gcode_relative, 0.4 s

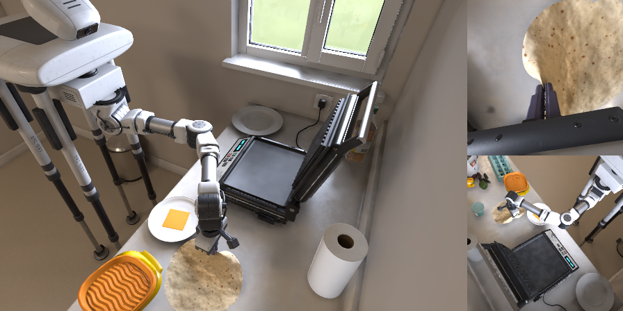R 808 -228 64, 0 1 -100, -1 -100 -1, 4. Camera 1064 -603 880, -33 66 -68, 89 45 1

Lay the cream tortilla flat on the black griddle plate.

G91 G1 X1.6 Y9.0 Z56.3 A0.0 B0.0 C0.0 S6.3
